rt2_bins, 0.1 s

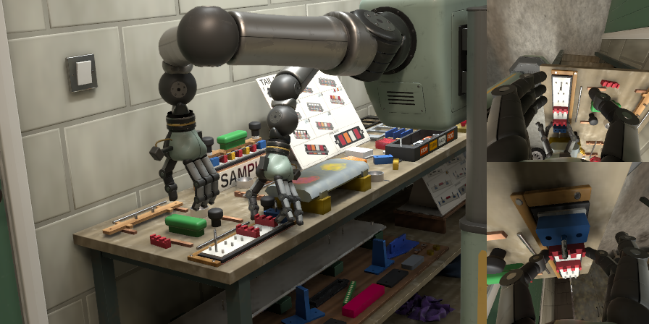R 392 148 42, -5 43 -90, -100 0 5, 52, tips 0 -37 145, 23 80 145, 0 33 146, -23 84 143. L 411 397 156, 1 -2 -100, 100 -2 1, 68, tips 0 43 145, 23 -41 146, 0 -43 147, -23 -42 147. Base. Camera -563 1442 585, 60 -76 -25, -79 -60 -6

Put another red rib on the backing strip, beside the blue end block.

0 128 128 126 128 128 128 180 128 128 128 128 128 128 128 128 128 128 128 128 128 128 128 128 128 128 116 128 128 128 128 128 128 128 128 128 128 128 128 128 128 128
